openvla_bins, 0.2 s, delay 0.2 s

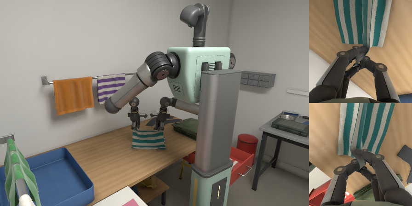R 42 200 1463, -15 89 43, -24 -46 86, 0, tips 0 1 142, 23 -6 144, 0 14 151, -23 -12 139. L -150 195 1465, -1 87 50, -15 49 -86, 0, tips 0 -1 142, 23 7 143, 0 -12 150, -23 11 140. Base. Camera 1550, 1 -95 -30

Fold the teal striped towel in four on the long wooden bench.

129 138 142 120 133 123 0 128 128 128 128 128 128 128 128 128 128 128 128 128 139 144 123 128 128 1 128 128 128 128 128 128 128 128 128 128 128 128 128 128 128
